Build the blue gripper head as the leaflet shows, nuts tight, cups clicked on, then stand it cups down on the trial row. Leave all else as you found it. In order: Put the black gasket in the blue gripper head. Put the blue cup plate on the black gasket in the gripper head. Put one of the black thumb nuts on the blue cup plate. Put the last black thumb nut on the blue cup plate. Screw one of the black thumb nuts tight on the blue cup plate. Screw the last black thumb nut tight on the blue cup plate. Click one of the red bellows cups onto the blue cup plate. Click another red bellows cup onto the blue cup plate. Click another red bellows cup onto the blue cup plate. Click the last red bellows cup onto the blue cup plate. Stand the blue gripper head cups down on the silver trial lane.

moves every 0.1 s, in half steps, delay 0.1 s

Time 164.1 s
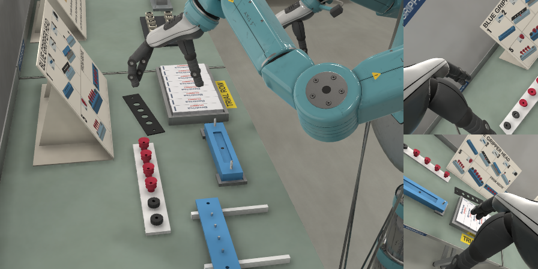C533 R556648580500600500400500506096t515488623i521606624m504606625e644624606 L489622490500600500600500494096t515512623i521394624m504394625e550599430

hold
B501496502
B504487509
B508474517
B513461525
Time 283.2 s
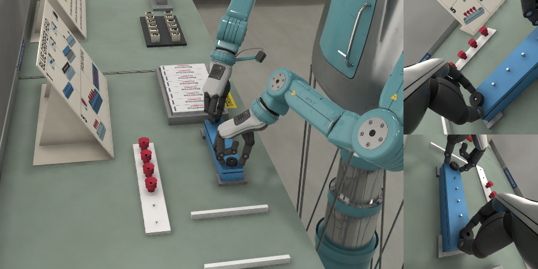C533 R516687565500600500453500412011t516529624i516565625m506545562e548612650 L525687518500600500600500508016t514474624i516430625m507455569e585631456

Lt498487498i501512498
Lt498488497i502511497
Lt498488497i503511497
Lt497488497i504511497
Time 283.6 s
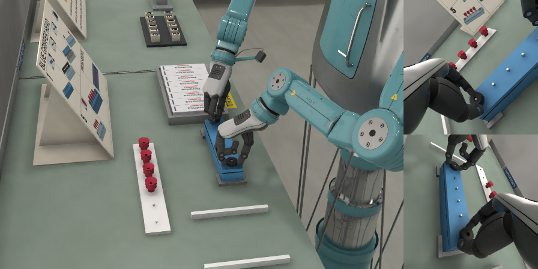C533 R516687565500600500453500412011t516529624i516565625m506545562e548612650 L525687518500600500600500508010t514470625i515434625m507455569e585631456

Lt497487497i505512497
Lt497486497i505512497
Lt498485498i504513497
Lt499485498i502514497
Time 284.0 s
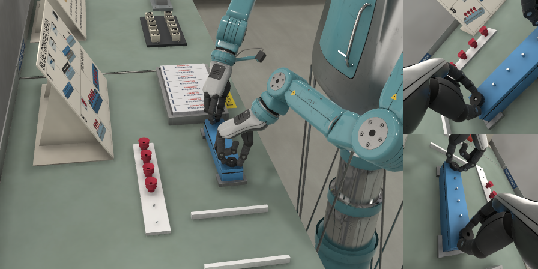C533 R516687565500600500453500412011t516529624i516565625m506545562e548612650 L525687518500600500600500508008t508469624i522435625m507455569e585631456

Li501514497
Lt496497500i503503500
Lt496500500i504501500
Lt496502500i504498499
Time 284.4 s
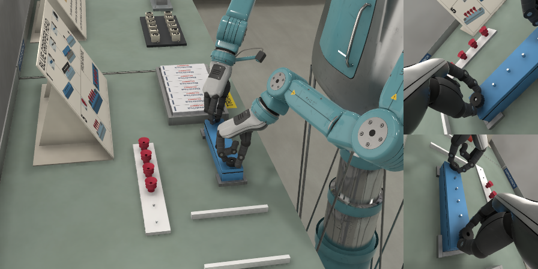C533 R516687565500600500453500412011t516529624i516565625m506545562e548612650 L525687518500600500600500508003t502465624i528438626m507455569e585631456

Lt499504499i501497499
Lt505507500i495494500
Lt512508500i489493500
L500500500t515507500i486494500
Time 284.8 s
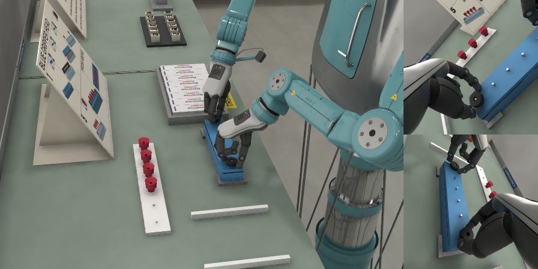C533 R516687565500600500453500412011t516529624i516565625m506545562e548612650 L525687518500600500600500508008t500468624i530435625m507455569e585631456

Lt512502499i489498499
Lt506495499i494505499
Lt503489498i499511498
Lt501487498i501513498
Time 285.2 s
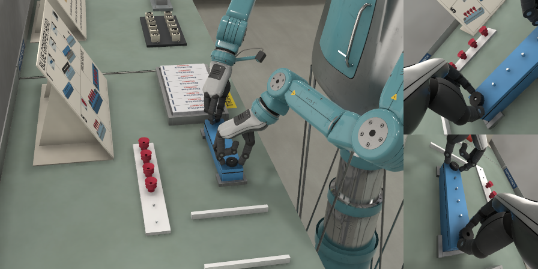C533 R516687565500600500453500412011t516529624i516565625m506545562e548612650 L525687518500600500600500508014t515472624i515431625m507455569e585631456

Lt498489498i502512498
Lt498489498i503511498
Lt497488497i504511497
Lt496487497i504512497
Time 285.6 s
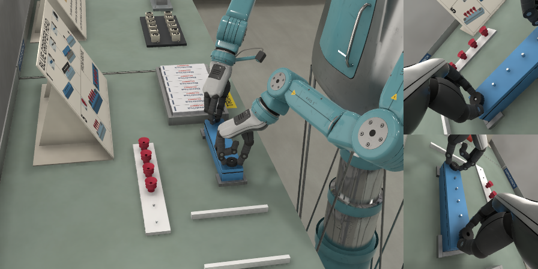C533 R516687565500600500453500412011t516529624i516565625m506545562e548612650 L525687518500600500600500508010t514470625i517434625m507455569e585631456

Lt496486497i504512497
Lt497486498i504513497
Lt498485498i504514497
Lt499485498
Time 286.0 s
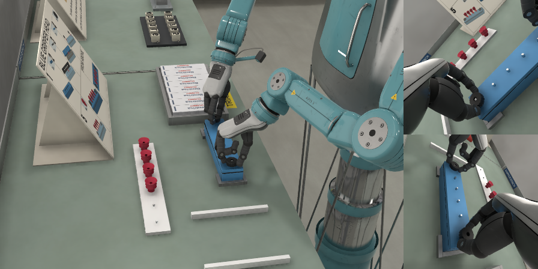C533 R516687565500600500453500412011t516529624i516565625m506545562e548612650 L525687518500600500600500508007t507468625i523435626m507455569e585631456

Li500514496
Lt495498499i502502499
Lt494501499i504499499
Lt495503499
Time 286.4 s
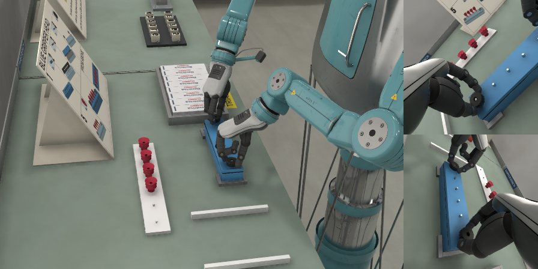C533 R516687565500600500453500412011t516529624i516565625m506545562e548612650 L525687518500600500600500508003t502465625i529438625m507455569e585631456

Lt501506500i498496500
Lt509508500i491493500
Lt515507500i486493500
Lt514504500i487496500
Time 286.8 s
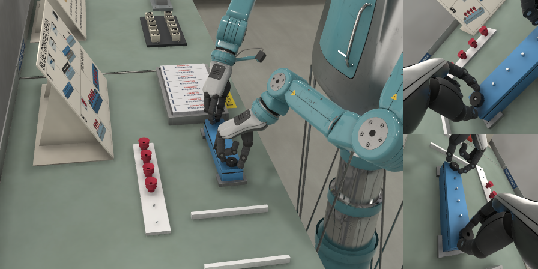C533 R516687565500600500453500412011t516529624i516565625m506545562e548612650 L525687518500600500600500508012t504471624i525432625m507455569e585631456

Lt508499500i492502500
Lt504492499i498509499
Lt502487498i501513498
Lt499488497i502512497
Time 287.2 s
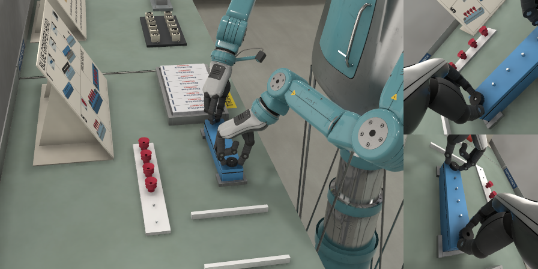C533 R516687565500600500453500412011t516529624i516565625m506545562e548612650 L525687518500600500600500508012t515471624i515433625m507455569e585631456

Lt498488497
Lt498488497i503511497
Lt497488497i504511497
Lt497487497i505512497
Lt496486497i505513497
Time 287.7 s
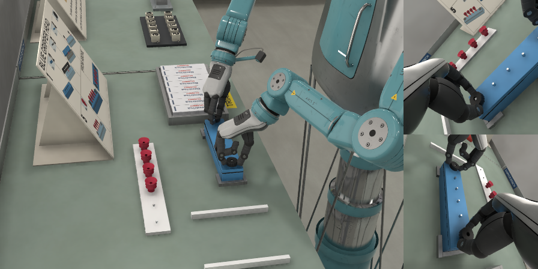C533 R516687565500600500453500412011t516529624i516565625m506545562e548612650 L525687518500600500600500508010t513470624i518434625m507455569e585631456

Lt496485498i504514497
Lt497485498i502514497
Lt499485498i500514497
Lt495497499i503503499
